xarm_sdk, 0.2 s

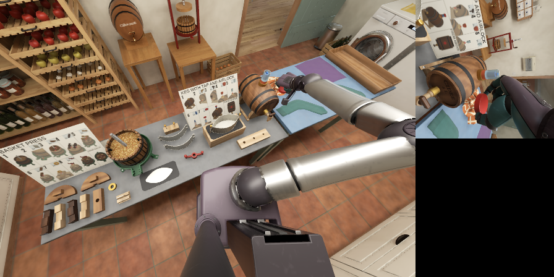R 599 -292 330, 35 -46 -82, 79 61 0, 28, tips 14 17 124, 14 75 125, 6 45 63, -10 43 56, -22 42 51. Base. Camera 4 150 911, 45 -1 -89, -2 -100 0
arm.set_servo_cartesian([599.3, -292.2, 330.4, -179.8, 35.4, 127.7])
arm.set_gripper_position(246)
arm.move_thumb(14.2, 17.3, 124.2)
arm.move_index(14.2, 75.2, 125.1)
arm.move_middle(6.5, 44.8, 62.5)
arm.move_ring(-9.8, 42.7, 55.9)
arm.move_little(-22.0, 42.0, 50.7)
base.move(0.0, 0.0, 0.0)

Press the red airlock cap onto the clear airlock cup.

arm.set_servo_cartesian([647.3, -267.0, 369.5, -180.1, 35.5, 128.9])
arm.set_gripper_position(109)
arm.move_thumb(16.1, 43.2, 117.4)
arm.move_index(18.4, 50.1, 119.1)
arm.move_middle(6.5, 44.9, 62.4)
arm.move_ring(-9.9, 43.0, 55.8)
arm.move_little(-21.6, 42.0, 50.5)
base.move(0.0, 0.1, 0.0)
